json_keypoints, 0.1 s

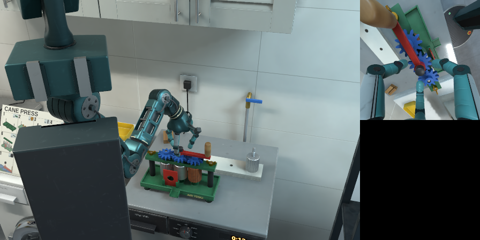R 373 -328 1052, 0 0 -100, -8 100 0, 60, tips 0 -39 152, 33 19 152, -33 19 152. Base. Camera -782 -109 1929, 83 -16 -54, -20 -98 -2
{"arm": {"points": [373.5, -327.8, 1172.2, 376.0, -367.3, 1052.1, 370.0, -287.9, 1052.2], "thumb": [0.0, -38.7, 152.0], "index": [32.9, 19.0, 152.0], "middle": [-32.7, 18.9, 152.0]}, "base": [0.0, 0.0, 0.000]}

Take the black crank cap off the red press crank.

{"arm": {"points": [372.1, -327.2, 1157.4, 373.2, -367.4, 1037.5, 370.4, -287.4, 1037.3], "thumb": [0.0, -39.3, 152.7], "index": [33.1, 19.2, 152.1], "middle": [-32.9, 19.1, 152.1]}}
